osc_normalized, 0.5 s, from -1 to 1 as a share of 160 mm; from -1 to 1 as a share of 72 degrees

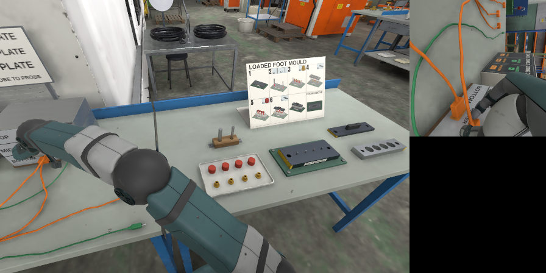R 598 583 98, 68 -1 -73, -5 100 -6, 6, tips 18 31 124, 16 61 125, 7 44 68. Base. Head -15 42. Camera 19 152 575, 72 -19 -67, -26 -97 0

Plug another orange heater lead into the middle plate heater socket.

[0.032, -0.010, 0.022, 0.000, 0.001, -0.009, 1.00, 0.000, 0.000, 0.000, 0.000, 0.000, 0.000, 0.000, 0.000, -0.015, -0.001, 0.000, 0.001, 0.000, 0.000]
